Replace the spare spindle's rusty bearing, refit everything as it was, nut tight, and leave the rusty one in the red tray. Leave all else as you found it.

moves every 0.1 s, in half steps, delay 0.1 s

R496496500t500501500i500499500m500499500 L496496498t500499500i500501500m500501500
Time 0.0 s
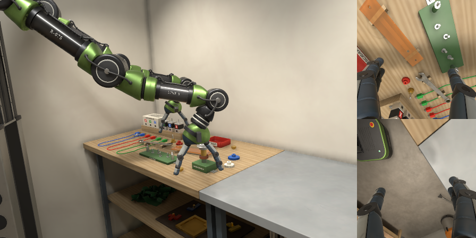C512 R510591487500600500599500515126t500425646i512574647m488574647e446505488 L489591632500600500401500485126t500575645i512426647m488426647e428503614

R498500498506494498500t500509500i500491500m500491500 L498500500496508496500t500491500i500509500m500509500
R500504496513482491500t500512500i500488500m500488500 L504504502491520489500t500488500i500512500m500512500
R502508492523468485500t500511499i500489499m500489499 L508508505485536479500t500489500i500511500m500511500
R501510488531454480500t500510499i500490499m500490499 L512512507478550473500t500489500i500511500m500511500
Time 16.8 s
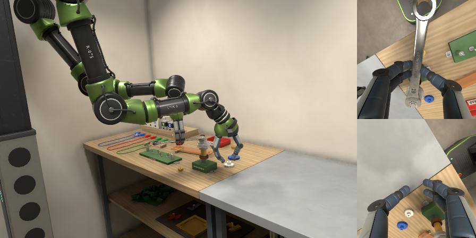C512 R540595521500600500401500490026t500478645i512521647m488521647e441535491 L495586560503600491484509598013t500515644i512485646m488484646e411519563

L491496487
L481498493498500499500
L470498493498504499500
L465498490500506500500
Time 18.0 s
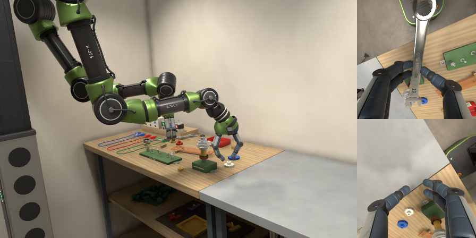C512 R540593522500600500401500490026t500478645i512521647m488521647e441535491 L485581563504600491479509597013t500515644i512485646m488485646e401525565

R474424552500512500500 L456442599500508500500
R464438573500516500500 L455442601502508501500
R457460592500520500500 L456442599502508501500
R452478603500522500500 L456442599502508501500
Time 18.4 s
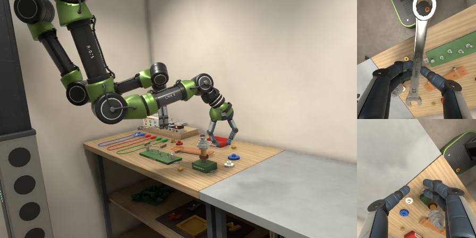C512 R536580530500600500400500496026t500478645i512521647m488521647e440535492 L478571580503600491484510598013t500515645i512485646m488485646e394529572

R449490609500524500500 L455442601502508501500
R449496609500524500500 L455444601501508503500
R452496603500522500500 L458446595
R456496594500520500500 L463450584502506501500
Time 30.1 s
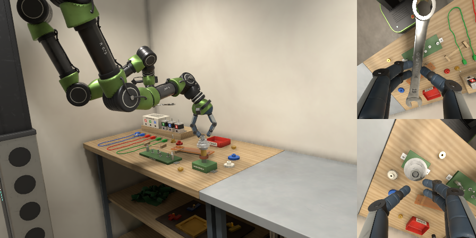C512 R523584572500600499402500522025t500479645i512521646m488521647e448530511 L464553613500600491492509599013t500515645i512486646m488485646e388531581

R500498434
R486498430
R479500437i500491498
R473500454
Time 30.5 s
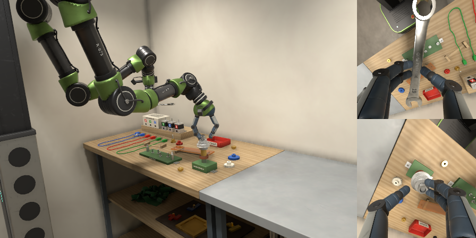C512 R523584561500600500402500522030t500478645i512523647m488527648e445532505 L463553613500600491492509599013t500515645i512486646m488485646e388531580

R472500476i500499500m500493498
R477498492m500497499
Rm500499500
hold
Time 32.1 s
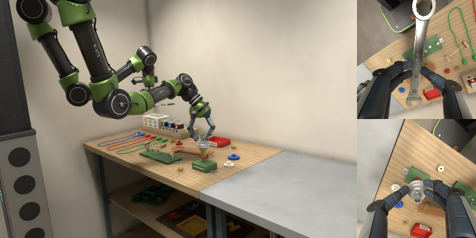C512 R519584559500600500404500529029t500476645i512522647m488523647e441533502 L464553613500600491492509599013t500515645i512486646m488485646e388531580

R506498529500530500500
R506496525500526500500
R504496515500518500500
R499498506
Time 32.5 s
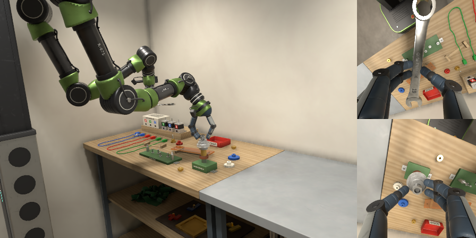C512 R521584564500600500411500545030t500476645i512523647m488523647e446531508 L464553613500600491492509599013t500515645i512486646m488485646e388531580

hold
hold
hold
Rt500504500i500496500m500496500
Rt500505500i500495500m500495500
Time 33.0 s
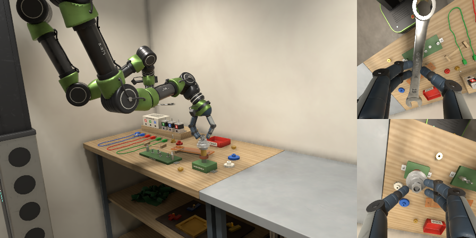C512 R521584564500600500412500548030t500476645i512523647m488523647e447530509 L464553613500600491492509599013t500515645i512486646m488485646e388531580

Ri500495500m500495500
Rt500505500i500495500m500495500
Rt500505500i500495500m500495500
Rt500505500i500495500m500495500
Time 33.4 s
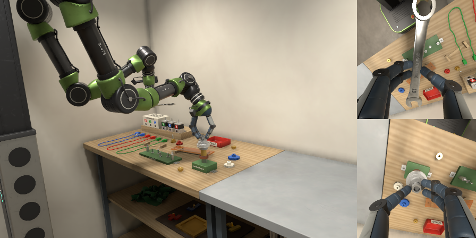C512 R521584565500600500412500547019t500481645i512517647m488518647e447530509 L464553613500600491492509599013t500515645i512486646m488485646e388531580

Rt500502500i500495500m500495500
R498498499t500499500i500500499m500495500
Rt500504499i500498499m500498499
Rt500510497i500494498m500495498
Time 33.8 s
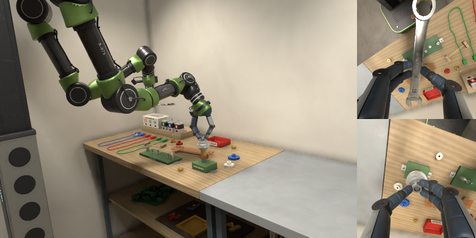C512 R521584564500600500412500547013t500483646i512514647m488513647e447530509 L464553613500600491492509599013t500515645i512486646m488485646e388531580

Rt500512495i500492497m500494497
Rt500510496 Lt500468482i500529484m500530483
Rt500510496i500492497m500493497
hold
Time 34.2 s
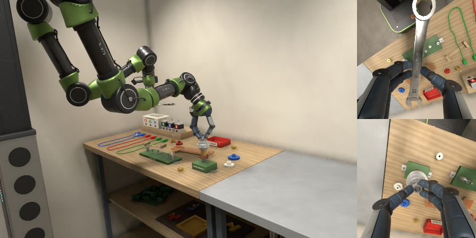C512 R521584564500600500412500547010t500486645i512513646m488513646e447530509 L464553613500600491492509599013t500515645i512485646m488485646e388531580

R496494498
R496492498
R497488501
R497476501
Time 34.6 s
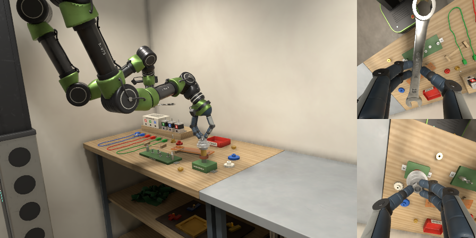C512 R521583564500600500412500547010t500486645i512513646m488512646e447530509 L464553613500600491492509599013t500515645i512485646m488485646e388531580

R495460502500498500500
R480452506500492500500
R462456511500482500500
R440482520500472500500
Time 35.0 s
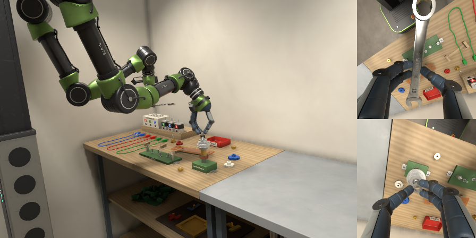C512 R520578565500600500411500546010t500486645i512513646m488512646e447530509 L464553613500600491492509599013t500515645i512485646m488485646e388531580

R423510528500464500500
R411532534500460500500
R407544534500456500500
R409558535500456500500
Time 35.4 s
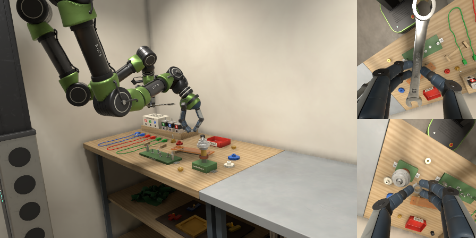C512 R508578569500600499404500527010t500486645i512513646m488512646e440533505 L464553613500600491492509599013t500515645i512485646m488485646e388531580

R412574532502460501500
R426592525502466501500
R445606519502474501500t500510496i500491497m500492497
R466618511502484501500t500512495i500490496m500491496
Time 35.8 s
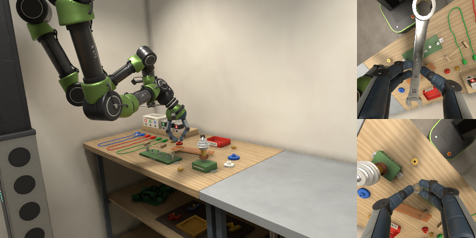C512 R492590575500600499400500502010t500486645i512513646m488512646e433535500 L464553613500600491492509599013t500515645i512485646m488485646e388531581

R482618505t500513495i500489496m500490496
R493602501
R496578498
R496552498
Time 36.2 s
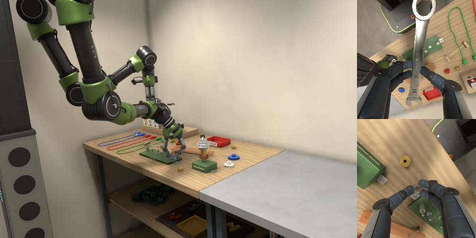C512 R488611577500600499400500495009t500487645i512513646m488512646e433534501 L464553613500600491492509599013t500515645i512485646m488485646e388531581

R497532496
R498516499
hold
hold
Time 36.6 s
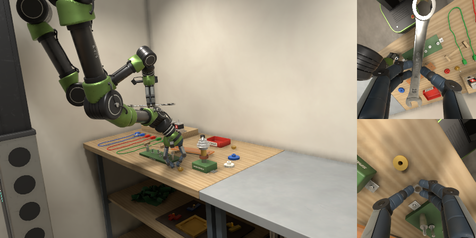C512 R488619577500600500400500495009t500487645i512513646m488512646e434534503 L464553613500600491492509599013t500515645i512485646m488485646e388531581

hold
hold
R500500500
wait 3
R498500499t500507497i500493498m500494498
Rt500501500i500499500m500499500
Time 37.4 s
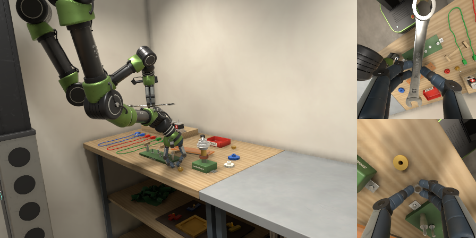C512 R488619577500600500400500495009t500487645i512513646m488512646e434534503 L464553613500600491492509599013t500515645i512485646m488485646e388531581

Rt500499500i500501500m500501500
Rt500498500i500503500m500503500
R496502498t500497500i500504500m500504500
Rt500493500i500507500m500507500
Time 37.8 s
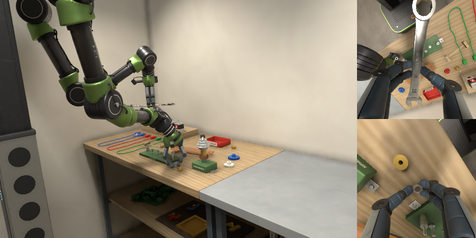C512 R488619577500600500400500495013t500485645i512515646m488514646e434534503 L464553613500600491492509599013t500515645i512485646m488485646e388531581

Rt500482500i500517500m500517500
Rt500471500i500528500m500528500
Rt500468499i500532499m500532499
Rt500474498i500527498m500528498
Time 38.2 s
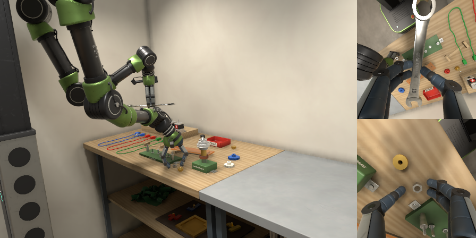C512 R488619577500600500400500495053t500463645i512534646m488533646e434534503 L464553613500600491492509599013t500515645i512485646m488485646e388531581

Rt500495500i500519498m500520497
Rt500506501m500510498
Rt500509501i500494501m500495501
Rt500508501i500487502m500488502
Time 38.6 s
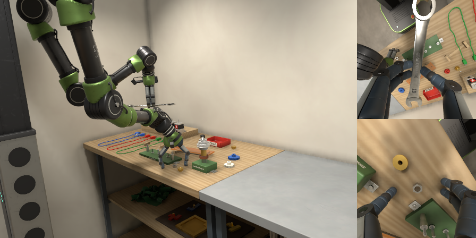C512 R488619577500600500400500495087t500452645i512556644m488556644e434534503 L464553613500600491492509599013t500515645i512485646m488485646e388531581

Rt500506501i500487502m500487502
Rt500505501
Rt500505500i500496501m500497501
Rt500509499i500493500m500494500
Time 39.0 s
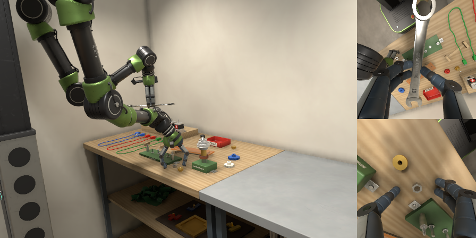C512 R488619577500600500400500495069t500458646i512545646m488543646e434534503 L464553613500600491492509599013t500515645i512485646m488485646e388531581

R499494497t500511499i500490500m500491500
R501476498t500505500i500491500m500493500
R500450500t500495500i500499500m500500501
R498416499t500490500i500505500m500506500
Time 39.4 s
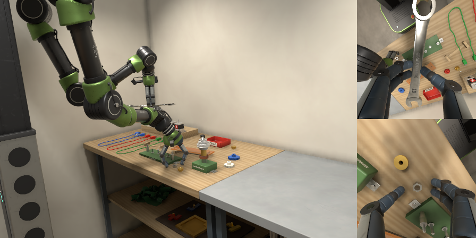C512 R488616577500600500400500495053t500466645i512537646m488536646e434534502 L464553613500600491492509599013t500515645i512485646m488485646e388531581

R502392496t500492500
R512378493500502500500
R530378488498508499500m500501500
R552386478498512499500
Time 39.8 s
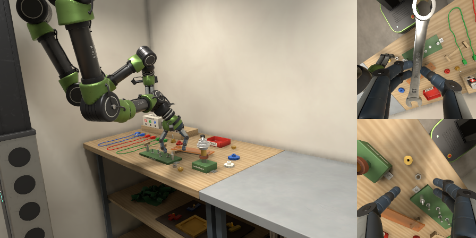C512 R489597576500600500400500496067t500458645i512542646m488542646e432535499 L464553613500600491492509599013t500515645i512485646m488485646e388531581

R575400471500518500500
R595418462500522500500
R604440458500524500500
R604466458498524499500
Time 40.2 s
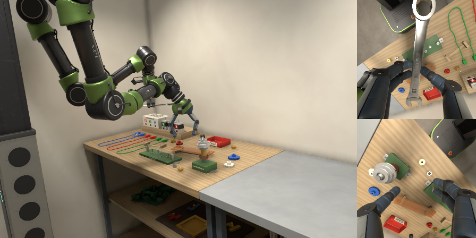C512 R504580571500600500400500507067t500457645i512542646m488542646e436534501 L464553613500600491492509599013t500515645i512485646m488485646e388531581

R590500463498522499500
R568544472498516499500
R544580481500510500500
R520604490
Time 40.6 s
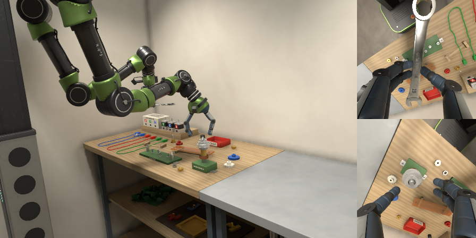C512 R519583565499600500402500520067t500457645i512542646m488542646e443532505 L464553613500600491492509599013t500515645i512485646m488485646e388531580

R507604494501502498500
R499584497
R498556499
hold
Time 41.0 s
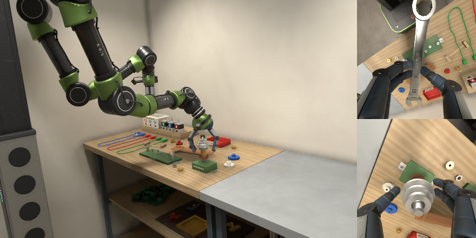C512 R521600565500600500402500521067t500457645i512542646m488542646e445532506 L464553613500600491492509599013t500515645i512485646m488485646e388531580

hold
R496500498
hold
hold
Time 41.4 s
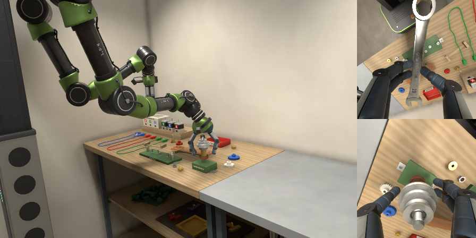C512 R521602565500600500402500521067t500457645i512542646m488542646e445531506 L464553613500600491492509599013t500515645i512485646m488485646e388531580

Rt500505500i500495500m500495500
hold
Rt500505500i500495500m500495500
Rt500505500i500495500m500495500
Rt500505500i500495500m500495500
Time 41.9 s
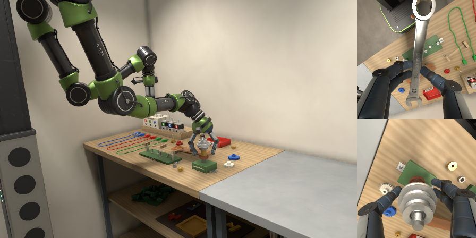C512 R521602565500600500402500521058t500462645i512538646m488538646e445532506 L464553613500600491492509599013t500515645i512485646m488485646e388531580

Rt500505500i500495500m500495500
Rt500505500i500495500m500495500
Rt500504500i500495500m500495500
Rt500504500i500495500m500495500
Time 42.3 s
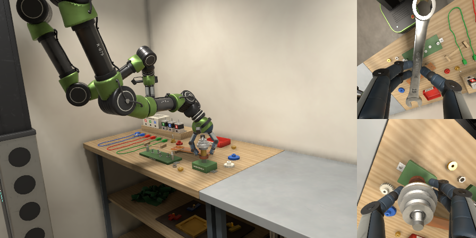C512 R521602565500600500402500521047t500468645i512532646m488532647e445532506 L464553613500600491492509599013t500515645i512485646m488485646e388531580

Rt500504500i500495500m500495500
Rt500504500i500495500m500495500
Rt500504500i500495500m500495500
Rt500504500i500495500m500495500
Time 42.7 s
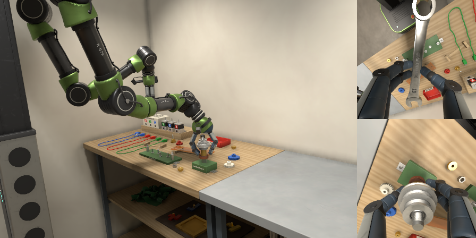C512 R521602565500600500402500521036t500473645i512526646m488526647e445532506 L464553613500600491492509599013t500515645i512485646m488485646e388531580

Rt500504500i500495500m500495500
Rt500504500i500495500m500495500
Rt500504500i500495500m500495500
Rt500504500i500495500m500495500
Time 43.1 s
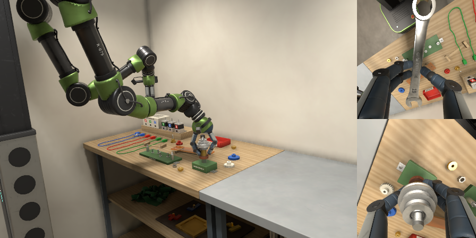C512 R521602565500600500402500521026t500478645i512520646m488520647e445532506 L464553613500600491492509599013t500515645i512485646m488485646e388531580

Rt500504500i500495500m500495500
Rt500504500i500499500m500495500
Rt500501499i500498499m500499499
Rt500507498i500494498m500495498
Rt500512495i500489496m500490496
R498492499t500512495
R498476499t500512495i500489496m500490496
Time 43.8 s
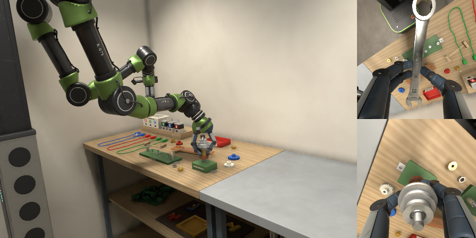C512 R521602565500600500402500521016t500482645i512516646m488515646e445532506 L464553613500600491492509599013t500515645i512485646m488485646e388531580

R498452499t500513495i500488496
R498422499m500489496
R498400499t500514495i500487495
R498390499
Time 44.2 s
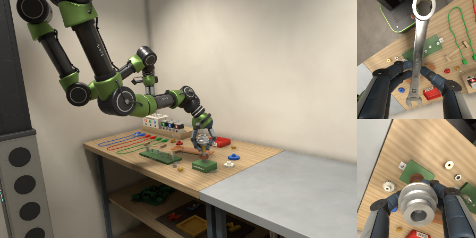C512 R521595565500600500402500521015t500483644i512516646m488514646e444532505 L464553613500600491492509599013t500515645i512485646m488485646e388531580

R496404494
R492434483
R488472464
R482508439
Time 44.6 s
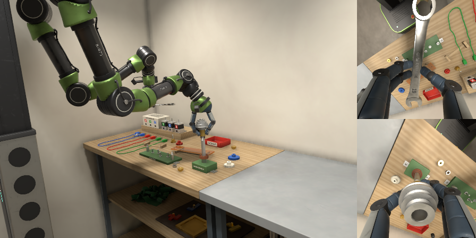C512 R521579564500600500402500521015t500483644i512516646m488514646e444532505 L464553613500600491492509599013t500515645i512485646m488485646e388531580

R479536422
R475560411500502500500
R478578419
R482598439
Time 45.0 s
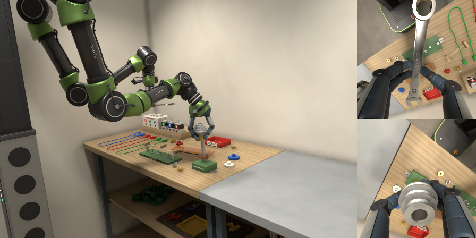C512 R518584551500600500402500521015t500483644i512516646m488514646e437535496 L464553613500600491492509599013t500515645i512485646m488485646e388531580

R488610464
R492616483
R496608494
R498588499
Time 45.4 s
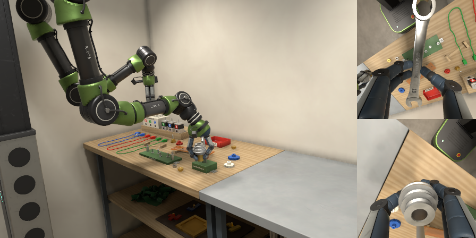C512 R516603543500600500402500522014t500483644i512516646m488514646e433536492 L464553612500600491492509599013t500515645i512485646m488485646e388531581

R498564499
R496540498
R496524498
hold
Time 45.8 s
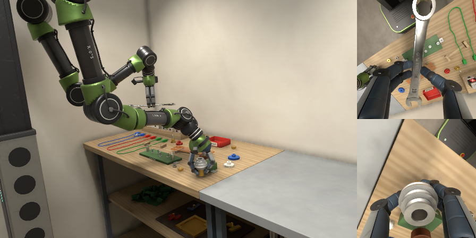C512 R516617543500600500402500522014t500483644i512516646m488514646e435535494 L464553613500600491492509599013t500515645i512485646m488485646e388531580

hold
hold
R498500499t500508497i500492497m500493498
Rt500501500i500499500m500499500
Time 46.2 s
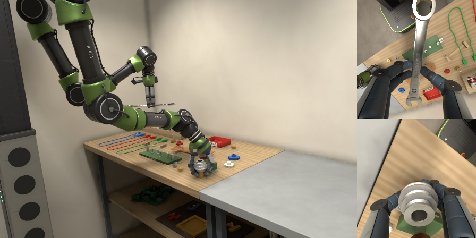C512 R516618543500600500402500522014t500483644i512516646m488514646e435535494 L464553613500600491492509599013t500515645i512485646m488485646e388531580

Rt500499500i500501500m500501500
Rt500498500i500503500m500503500
Rt500497500i500504500m500504500
Rt500494500i500507500m500508500
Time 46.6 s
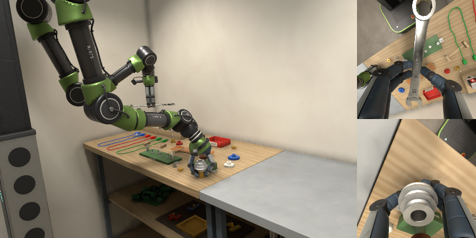C512 R516618543500600500402500522019t500481645i512518647m488516646e435535494 L464553613500600491492509599013t500515645i512485646m488485646e388531581

Rt500485500i500514500m500516500
Rt500478500i500521500m500522500
Rt500483500m500518500
Ri500513499
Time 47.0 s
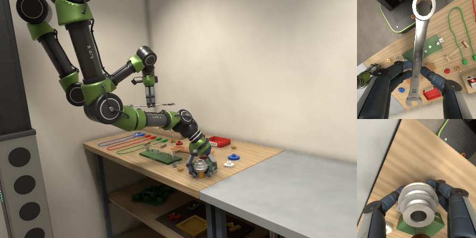C512 R516618543500600500402500522047t500467645i512531647m488531647e435535494 L464553613500600491492509599013t500515645i512485646m488485646e388531581

Ri500506500
Ri500502500
R498492499
R498476499i500499500
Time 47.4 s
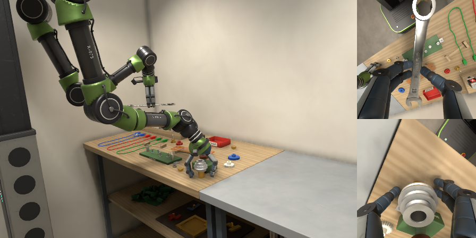C512 R516618543500600500402500522068t500457645i512543647m488541647e435535494 L464553613500600491492509599013t500515645i512485646m488485646e388531581

R498450499
R498422499
R497406501
R498412508
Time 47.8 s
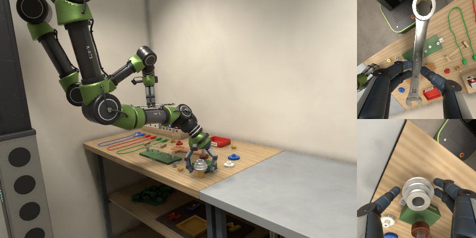C512 R516611543500600500402500522067t500457645i512543647m488541647e434535492 L464553613500600491492509599013t500515645i512485646m488485646e388531581

R503438521
R508476544
R514508568
R519528588
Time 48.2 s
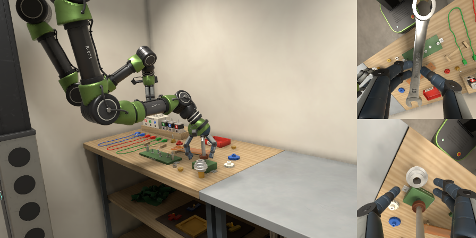C512 R517599546500600500402500522067t500457645i512542647m488541647e434535493 L464553612500600491492509599013t500515645i512485646m488485646e388531581

R518534590
R515530573
R508520548
R504508524
